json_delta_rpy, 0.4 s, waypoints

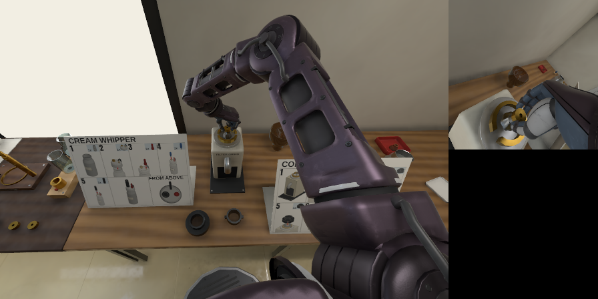R 558 -217 262, 1 -1 -100, -3 -100 1, 19, tips 13 22 105, 20 54 106, 4 54 105, -9 36 47, -18 35 42. Base. Head -22 51. Camera 122 -29 728, 58 -23 -78, -37 -93 0

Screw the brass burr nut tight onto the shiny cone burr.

{"arm": {"position": {"x": 0.0, "y": 1.0, "z": -0.8}, "rotation": {"roll": 0.9, "pitch": 0.4, "yaw": 48.7}, "grip": 0.44, "thumb": {"thumb_x": 0.1, "thumb_y": -8.2, "thumb_z": 0.0}, "index": {"index_x": 0.0, "index_y": 9.0, "index_z": 0.0}, "middle": {"middle_x": 1.0, "middle_y": 8.1, "middle_z": 0.8}, "ring": {"ring_x": 0.0, "ring_y": -1.0, "ring_z": 4.2}, "little": {"little_x": 0.0, "little_y": -2.0, "little_z": 4.0}}, "base": {"forward": -0.1, "left": -0.1, "turn_left": 0.0}}
